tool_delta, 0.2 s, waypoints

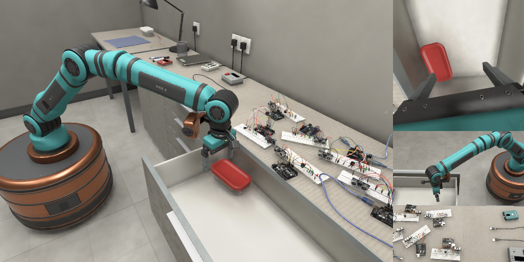R 75 561 613, 0 100 0, -78 0 -63, 110. Camera 756, 0 57 82, 100 0 0

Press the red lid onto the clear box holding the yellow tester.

done
